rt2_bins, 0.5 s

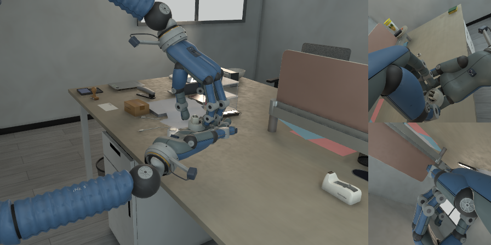R 833 338 352, 17 53 83, 26 79 -55, 45, tips 92 165 119, 46 229 155, 8 245 163, -30 232 155. L 800 356 281, 3 7 -100, -95 30 -1, 54, tips 26 -34 198, 42 -113 199, 11 -114 200, -19 -66 96. Camera 968 -557 625, -21 91 -37, 97 23 2

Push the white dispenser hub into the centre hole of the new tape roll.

0 128 128 128 128 128 128 180 128 128 128 128 128 128 128 128 128 128 128 127 127 125 130 123 132 65 190 128 122 128 128 133 128 128 134 128 128 129 131
